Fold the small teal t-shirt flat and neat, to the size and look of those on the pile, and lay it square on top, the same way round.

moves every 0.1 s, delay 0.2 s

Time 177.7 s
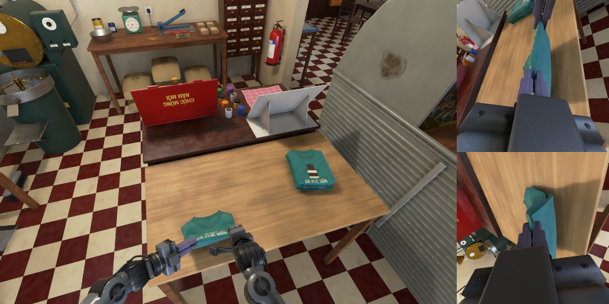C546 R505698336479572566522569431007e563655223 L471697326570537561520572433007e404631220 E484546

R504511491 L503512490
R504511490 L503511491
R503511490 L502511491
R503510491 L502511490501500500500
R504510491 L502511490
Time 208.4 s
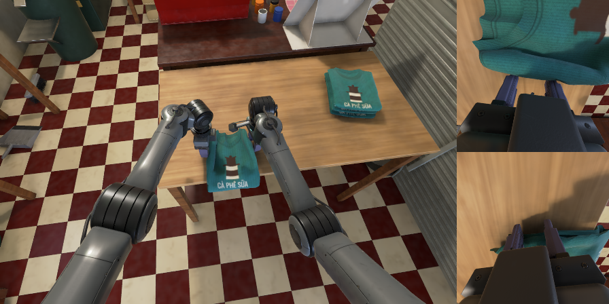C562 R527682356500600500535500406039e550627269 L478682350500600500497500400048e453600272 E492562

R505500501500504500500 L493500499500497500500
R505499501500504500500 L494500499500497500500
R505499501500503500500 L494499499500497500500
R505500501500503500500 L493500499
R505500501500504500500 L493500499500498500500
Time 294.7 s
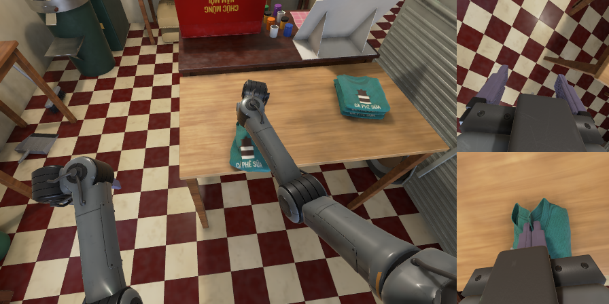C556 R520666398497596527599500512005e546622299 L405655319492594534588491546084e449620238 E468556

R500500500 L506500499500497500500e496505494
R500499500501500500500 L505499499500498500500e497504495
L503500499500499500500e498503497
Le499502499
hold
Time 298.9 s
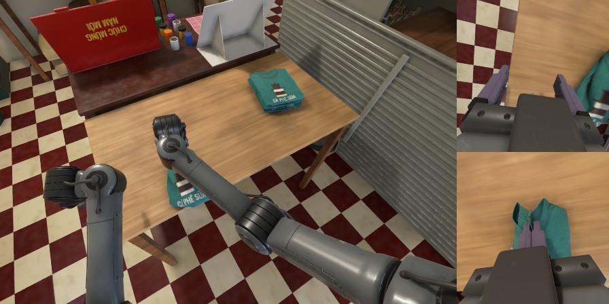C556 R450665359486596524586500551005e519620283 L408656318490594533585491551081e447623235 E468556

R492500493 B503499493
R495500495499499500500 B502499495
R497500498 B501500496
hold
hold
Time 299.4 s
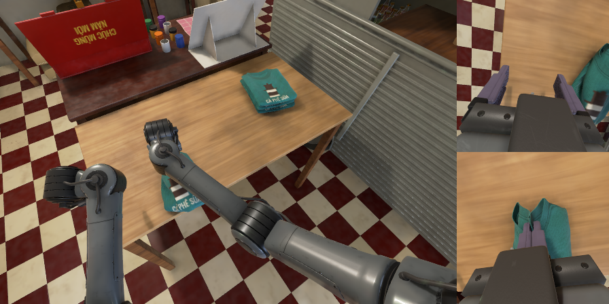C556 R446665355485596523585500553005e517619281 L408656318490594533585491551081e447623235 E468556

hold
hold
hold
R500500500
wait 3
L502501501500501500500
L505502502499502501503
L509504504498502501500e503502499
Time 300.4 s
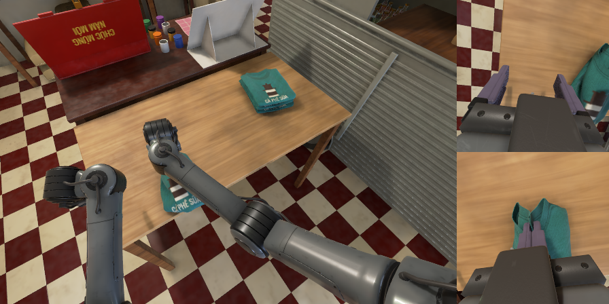C556 R446665355485596523585500553005e517619281 L408656318490594533585491551081e447623235 E468556

L511505506498503501505e504503499
L514507506497505502500e506503500
L516508507497506503503e507502499
L515508507497506503500e508502499
L515509507497506502500e507502500
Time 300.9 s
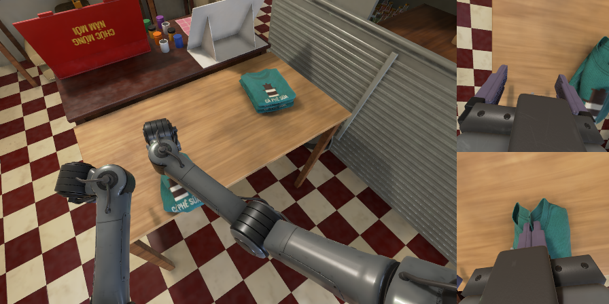C556 R446665355485596523585500553005e517619281 L414658321489595529589496545089e450624235 E468556

L514509507497506502500e507500502
L512508506497506503500e506499502
L507504504e500503497
L502502501499501500500e495508491
Le493509489
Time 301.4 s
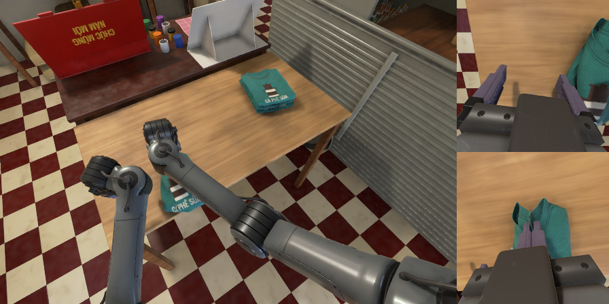C556 R446665355485596523585500553005e517619281 L422663325488596525594503535089e453625235 E468556

Le495509489
Le496509490
Le497508491
hold
Le498506493
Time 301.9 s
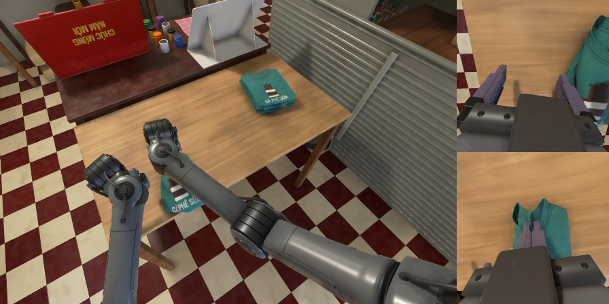C556 R446665355485596523585500553005e517619281 L422663325488596524594503535089e450630229 E468556

hold
Le498505494
hold
L500501500500501500505
L505504503499503501500
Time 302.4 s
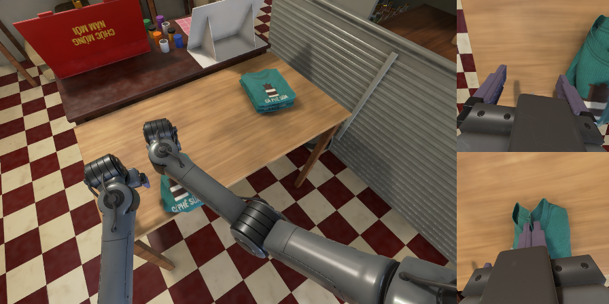C556 R446665355485596523585500553005e517619281 L422663325488596524594503535089e449632226 E468556

L509508504498504502500
L510509505498503502500e500499500
L510510505
L508510504
L508509505
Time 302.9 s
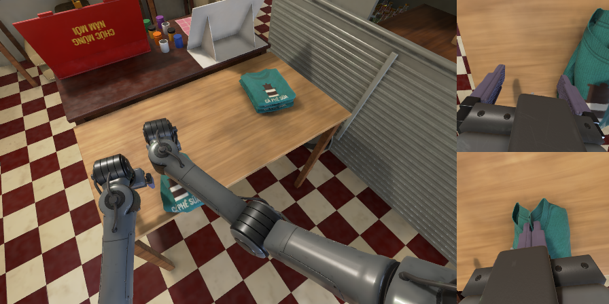C556 R446665355485596523585500553005e517619281 L425667326486597522595506531094e449631227 E468556

L507510504
L505510503
L504510502
L504510502
L503509502
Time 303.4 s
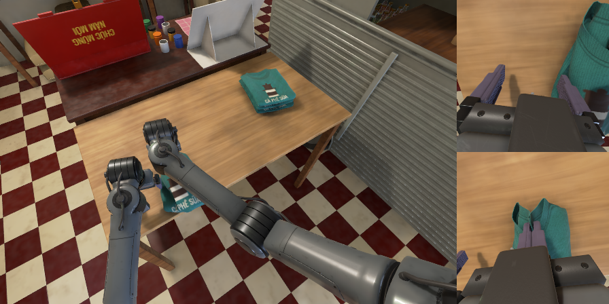C556 R446665355485596523585500553005e517619281 L429672328487597522595506531094e451631228 E468556

L502507501
L501505500
L500504499
L499503499
L498502498
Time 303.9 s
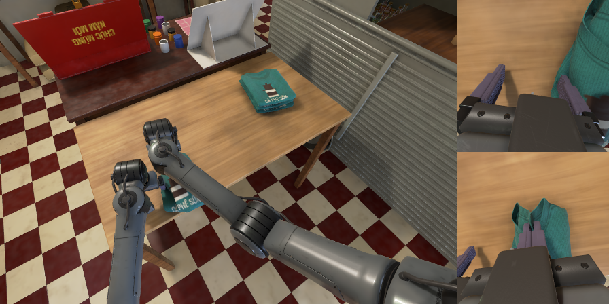C556 R446665355485596523585500553005e517619281 L430676329487597522595506531094e451631228 E468556

L496502497
L493502496
L492501495
L492501495
L492501495
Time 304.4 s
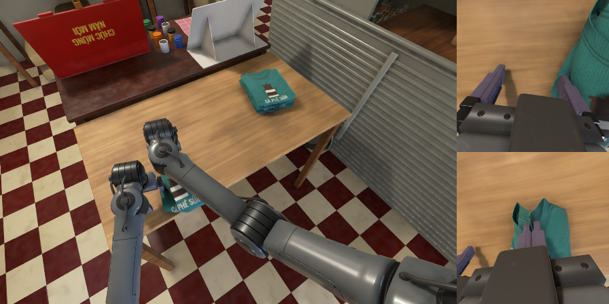C556 R446665355485596523585500553005e517619281 L428676328487597523595505531094e451632227 E468556

L492501495
L491501495
L491501496
L491501496
L492501495
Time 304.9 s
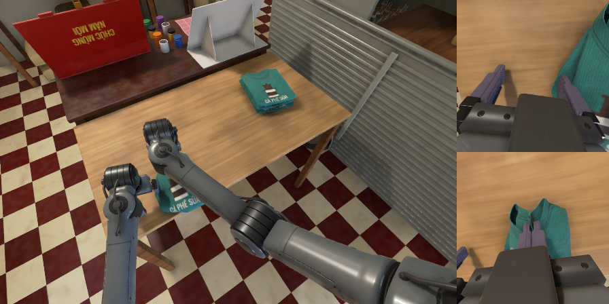C556 R446665355485596523585500553005e517619281 L424676326487597523595505531094e450633225 E468556

L492501495
L493502496
L494502497
L496501497
hold
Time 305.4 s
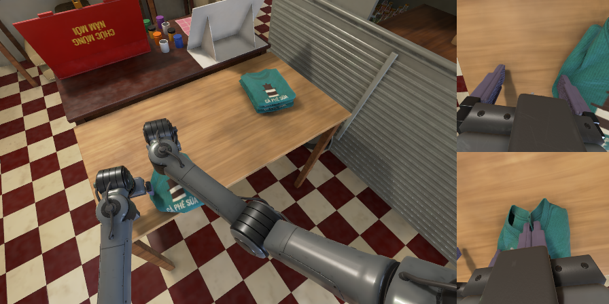C556 R446665355485596523585500553005e517619281 L421676324487597523595505531094e448633224 E468556

hold
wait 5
R501500501
R502501502500501500500
R503502503500503501500
R503503505500504501500
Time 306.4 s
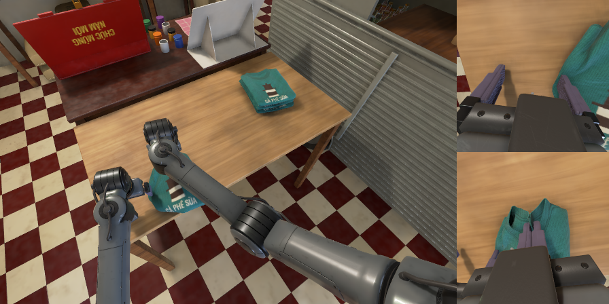C556 R446665356485596523585500553005e517619281 L420676324487597523595505531094e448634224 E468556

R503504505500504501500
R502504505499503501500
R501506504499503500500
R500506504500504500500
R500507504500504499500
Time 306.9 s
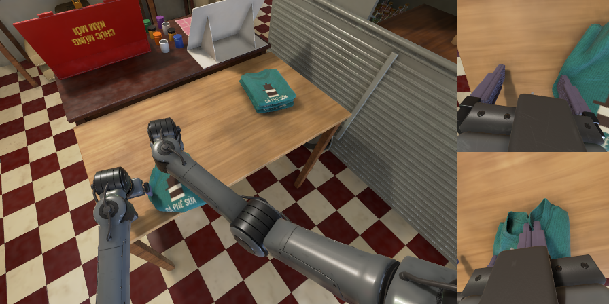C556 R448668358485596523588502547005e517618282 L420676324487597523595505531094e448634224 E468556

R500508503500504499500
R499509504501504499500
R499510504500504499500
R499509503500503499500
R499506502500502499500
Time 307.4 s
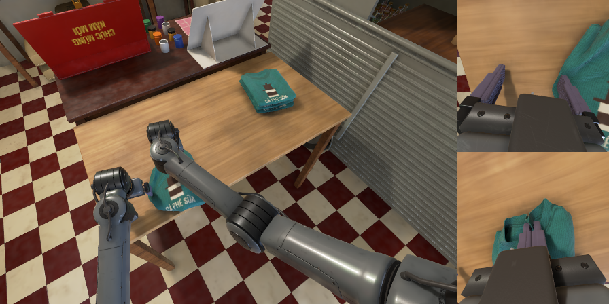C556 R447673360489597524592501540005e514614284 L420676324487597523595505531094e448634224 E468556

hold
R501502500
hold
hold
hold
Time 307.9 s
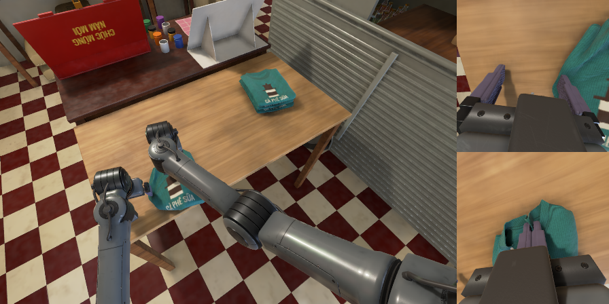C556 R447674361490597523592500538005e513612284 L420676324487597523595505531094e448634224 E468556

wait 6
R501502500501500500515
hold
hold
hold
hold
hold
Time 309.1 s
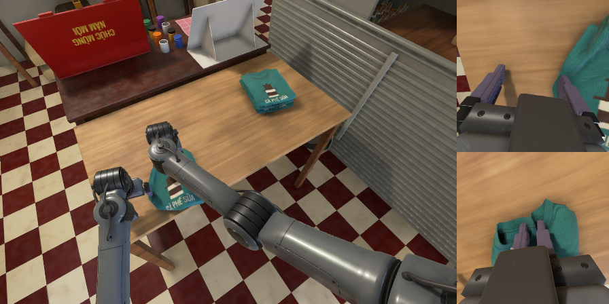C556 R447674361490597524592500538020e513613284 L420676324487597523595506531094e448634224 E468556

R501501500500500500516
hold
hold
hold
R500501500500500500515
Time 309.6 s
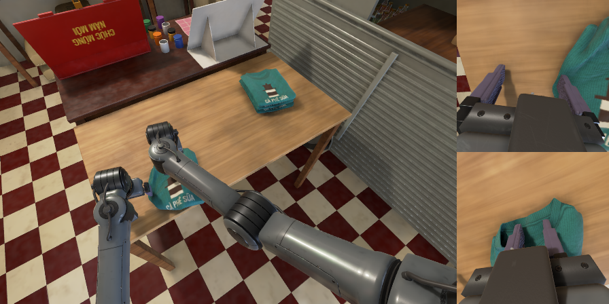C556 R447674361490597524592500538035e513613284 L420676323487597523595506531094e448634224 E468556

hold
hold
hold
R501500500500500500515
hold
hold
